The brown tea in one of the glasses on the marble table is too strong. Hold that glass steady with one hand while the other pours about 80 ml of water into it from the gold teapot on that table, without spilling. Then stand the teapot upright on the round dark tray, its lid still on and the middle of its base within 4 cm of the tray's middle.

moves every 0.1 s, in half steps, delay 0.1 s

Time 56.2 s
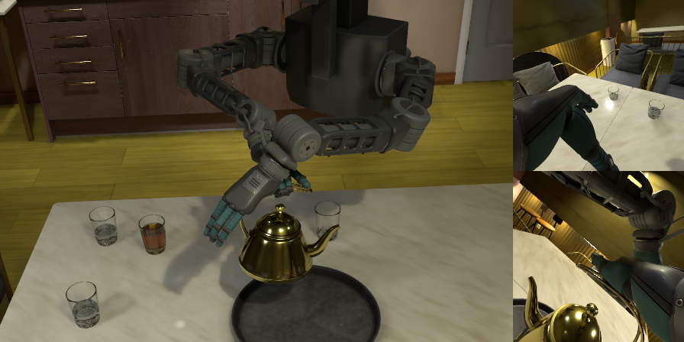C532 R504706545505588453524453415000t563596580i522557582m505555582r488548577e449676666 L477698520466590527562500578096t515512623i521394624m504394625r487393622e575680581

hold
hold
R500492498
R502492498 L502498496
hold
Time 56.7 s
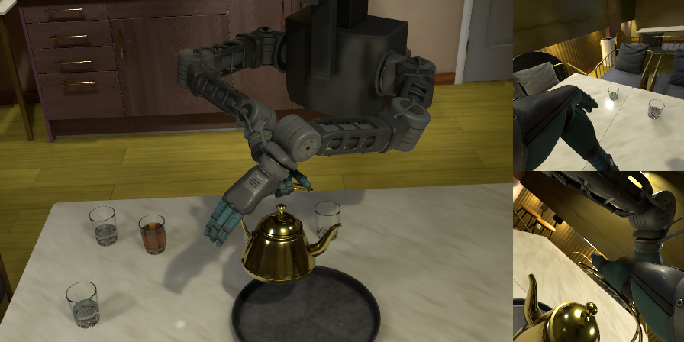C532 R504706545505588453524453415000t563596580i522557582m505555582r488548577e449676666 L477698520466590527562500578096t515512623i521394624m504394625r487393622e575680581

L500498498
hold
hold
hold
hold
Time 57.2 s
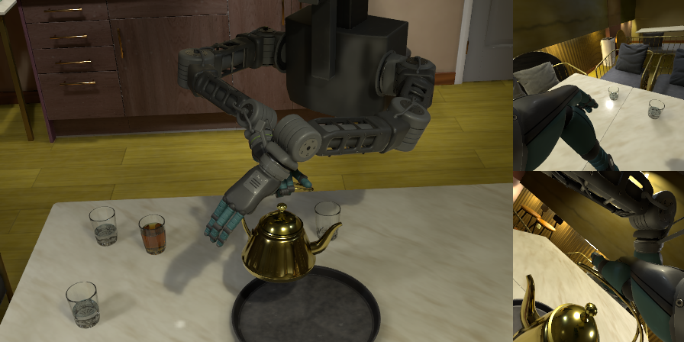C532 R504706545505588453524453415000t563596580i522557582m505555582r488548577e450676666 L477698520466590527562500578096t515512623i521394624m504394625r487393622e575680581

hold
R500496498
R509508489500496500500
R520522478500492500500
R525530473500492500500
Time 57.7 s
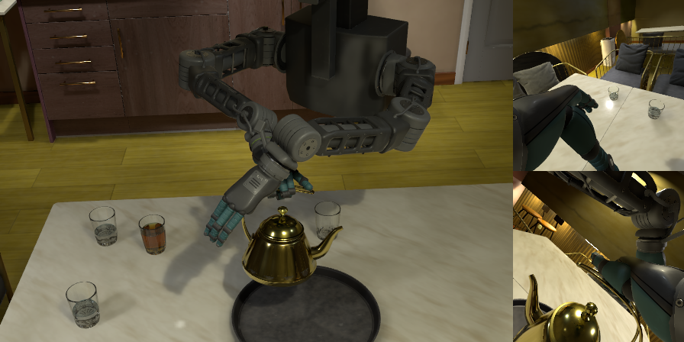C532 R505708543506588453526453416000t563596580i522557582m505555582r488548577e450677665 L477698520466590527562500578096t515512623i521394624m504394625r487393622e575680581

R525530473500492500500
R523530473500490500500
R521532473500490500500
R521532473500492502500e534532480
R521532475500492502500e534536480
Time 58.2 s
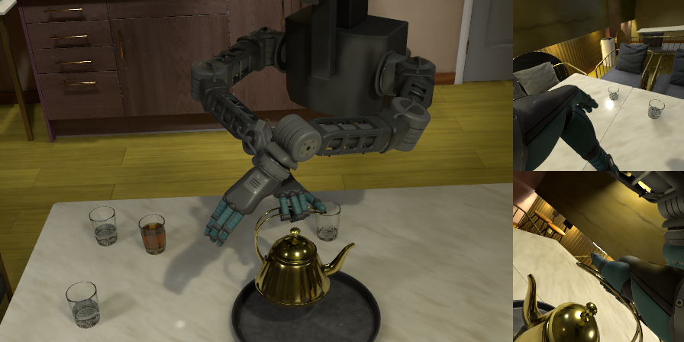C532 R512718536510588454533453418000t563596580i522557582m505555582r488548577e458683659 L477698520467590527562500578096t515512623i521394624m504394625r487393622e575680581

R520534480500492500500e534536484 Le498500500
R518536482500494500500e531528486
R511542487500496500500e523526491
R507542491e516524496
R501540494e510520499
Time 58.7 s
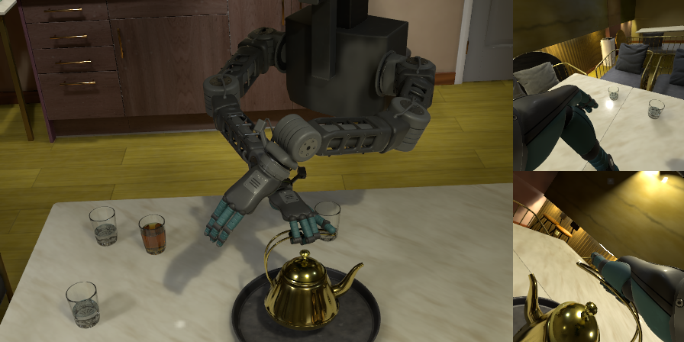C532 R516730531513588455537454420000t563596580i522557582m505555582r488548577e467692655 L477698520467590527562500578096t515512623i521394624m504394625r487393622e575680581

R500534496
R500524498
R500516498
R500512498
R500512500
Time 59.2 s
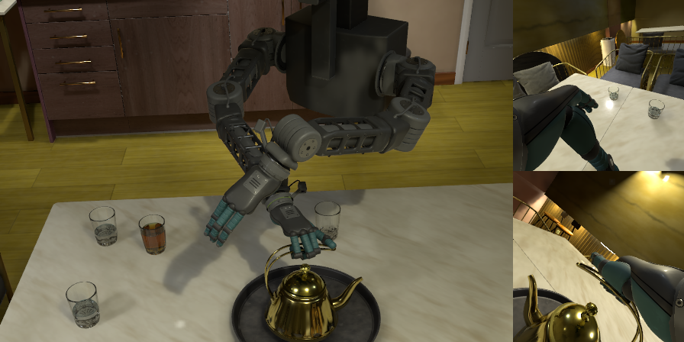C532 R516738531513588455537454420000t563596580i522557582m505555582r488548577e469698655 L477698520466590527562500578096t515512623i521394624m504394625r487393622e575680581

R500512500
R500510500
R500506500
Rt501500500
hold
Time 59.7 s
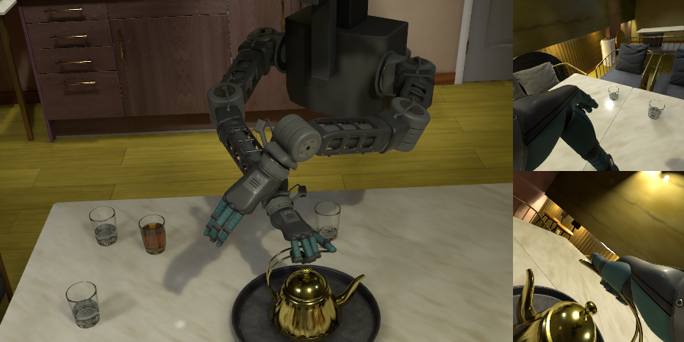C532 R517741531513588455537453420000t563596580i523557581m505556581r488548577e470699655 L477698520466590527562500578096t515512623i521394624m504394625r487393622e575680581

hold
hold
hold
L500500502
hold
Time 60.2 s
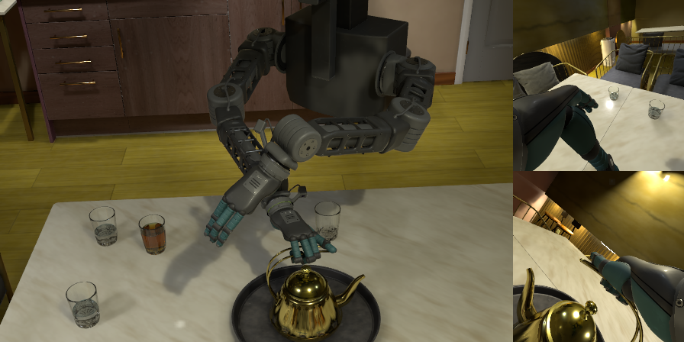C532 R516741531513588455537454420000t564596580i523557581m505556581r488548576e469699655 L477698520466590527562500578096t515512623i521394624m504394625r487393622e575680581

hold
L500500500
hold
hold
hold
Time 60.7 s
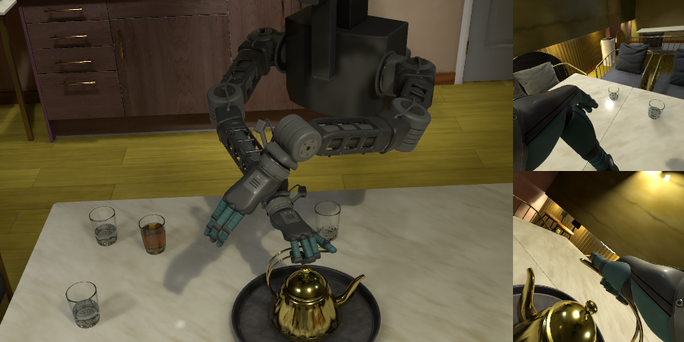C532 R516741531513588455537454420000t564596580i523557581m505556581r488548576e469699655 L477698520466590527562500578096t515512623i521394624m504394625r487393622e575680581

hold
hold
hold
hold
hold
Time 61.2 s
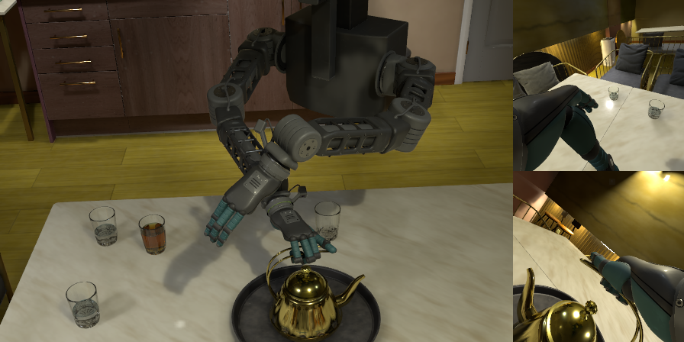C532 R516741531513588455537454420000t564596580i523557581m505556581r488548576e469699655 L477698520466590527562500578096t515512623i521394624m504394625r487393622e575680581

hold
hold
hold
hold
hold
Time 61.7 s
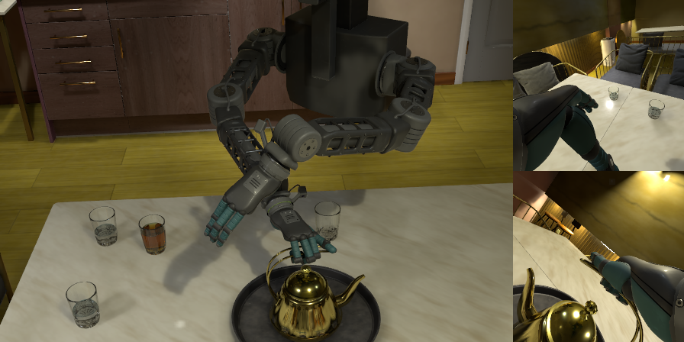C532 R516741531513588455537454420000t564596580i523557581m505556581r488548576e469699655 L477698520466590527562500578096t515512623i521394624m504394625r487393622e575680581

hold
hold
hold
hold
hold
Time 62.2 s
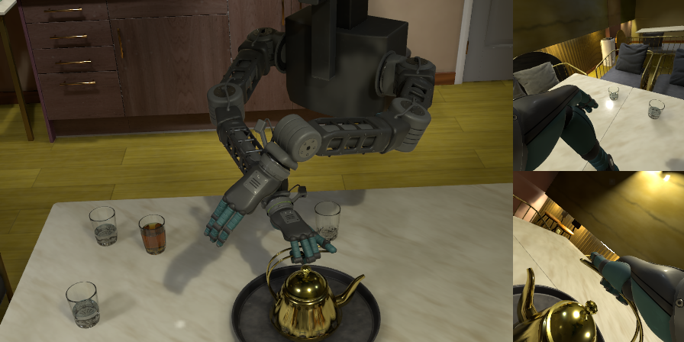C532 R516741531513588455537454420000t564596580i523557581m505556581r488548576e469699655 L477698520466590527562500578096t515512623i521394624m504394625r487393622e575680581

hold
hold
hold
hold
hold
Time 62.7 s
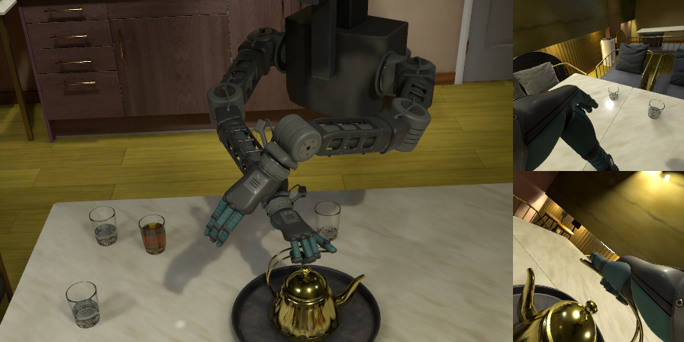C532 R516741531513588455537454420000t564596580i523557581m505556581r488548576e469699655 L477698520466590527562500578096t515512623i521394624m504394625r487393622e575680581

hold
R500506498i500500502m500500502r500501503
Ri500506511m501506513r500507514
Rt501500500i500518521m502519525r499523526
Ri501521519m501521523r499529524
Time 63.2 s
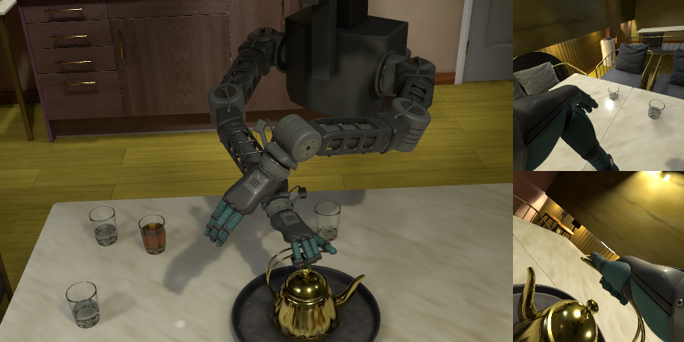C532 R517742531513588455537454420000t564596580i523560589m505558590r488552586e470700655 L477698520466590527562500578096t515512623i521394624m504394625r487393622e575680581

Rm499517512
Ri500508503m498513506
Ri500503501m499508503
hold
hold
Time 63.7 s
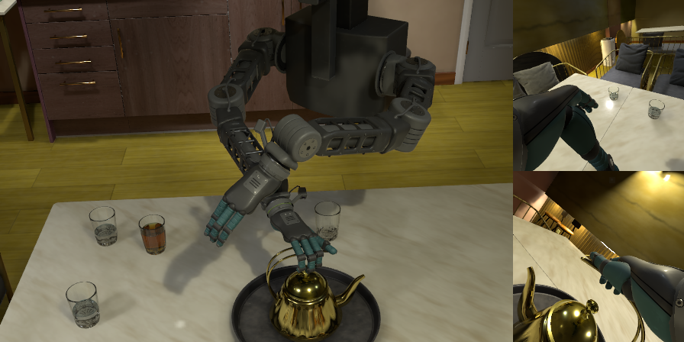C532 R516742531513588455537454420000t565596580i523580605m505583611r487578605e470700655 L477698520466590527562500578096t515512623i521394624m504394625r487393622e575680581

hold
hold
hold
hold
hold
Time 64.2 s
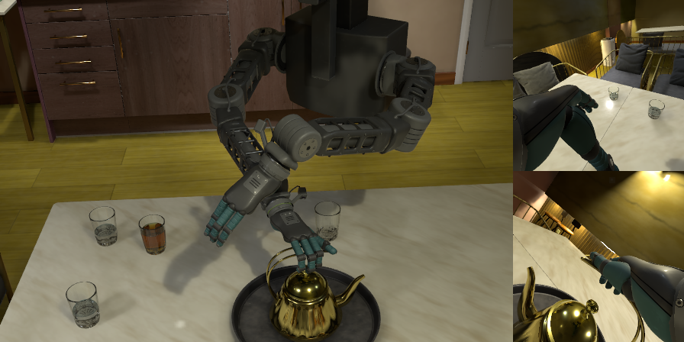C532 R516742531513588455537454420000t565596580i523580605m505584611r487578605e470700655 L477698520466590527562500578096t515512623i521394624m504394625r487393622e575680581

hold
hold
R500494500
R500484500
R500472500
